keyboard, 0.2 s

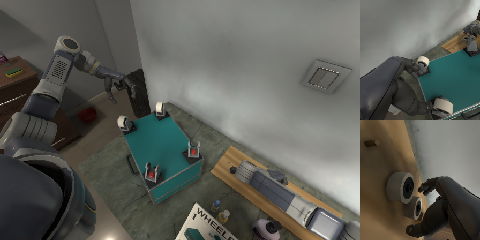R 416 710 239, 49 73 -48, 70 0 72, 78, tips 15 1 124, 24 93 125, 6 96 125, -10 40 66, -22 39 60. L -229 416 504, 22 90 -37, -86 0 -51, 62, tips 15 -8 124, 24 -85 125, 7 -85 126, -10 -40 66, -21 -39 60. Base. Camera 746, 0 74 68, 100 0 0

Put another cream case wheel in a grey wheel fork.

R> f5 x10 thumb 0 4 0 index 0 -3 0 middle 0 -3 0 L> x1
